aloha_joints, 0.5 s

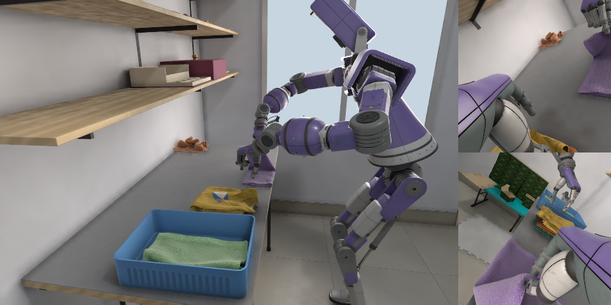R joints 102 43 -108 91 130 -36 -71, 471 -65 105, 0 16 -99, 2 99 16, 0, tips 17 39 123, 17 56 124, 7 44 63, -10 43 56. L joints 46 71 -38 107 84 -35 -20, 489 272 143, 16 -13 -98, -76 62 -21, 31, tips 15 -15 124, 15 -79 125, 7 -43 74, -10 -40 66. Torso joints 454. Base. Camera 320 1302 569, 21 -92 -32, -98 -21 -3
[0.805, 1.244, -0.659, 1.867, 1.472, -0.610, -0.349, 0.33, 0.015, -0.015, 0.124, 0.015, -0.079, 0.125, 0.007, -0.043, 0.074, -0.010, -0.040, 0.066, 1.787, 0.749, -1.877, 1.587, 2.263, -0.630, -1.233, 0.00, 0.017, 0.039, 0.123, 0.017, 0.056, 0.124, 0.007, 0.044, 0.063, -0.010, 0.043, 0.056, 0.454, 0.000, 0.000, 0.000]

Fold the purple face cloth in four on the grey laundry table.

[0.805, 1.244, -0.659, 1.867, 1.473, -0.610, -0.349, 0.33, 0.015, -0.015, 0.124, 0.015, -0.078, 0.125, 0.007, -0.043, 0.074, -0.010, -0.041, 0.065, 1.710, 0.810, -1.833, 1.527, 2.269, -0.686, -1.342, 0.00, 0.018, 0.055, 0.117, 0.019, 0.039, 0.117, 0.007, 0.044, 0.064, -0.010, 0.043, 0.055, 0.454, 0.000, 0.000, 0.000]
